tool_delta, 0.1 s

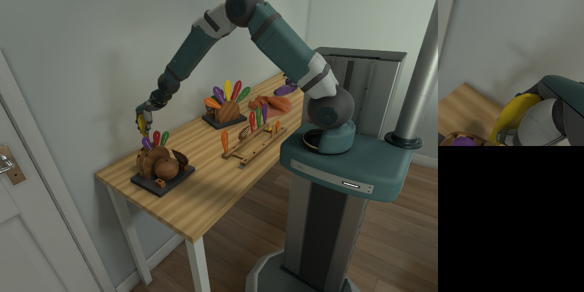R -321 454 907, -17 98 -10, -78 -7 63, 2, tips 15 38 124, 24 55 125, 6 56 126. Base. Camera 653, -4 52 86, 100 7 0

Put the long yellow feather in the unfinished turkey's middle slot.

R499499506500500500498t500508497i499496499m500496498 B500500500
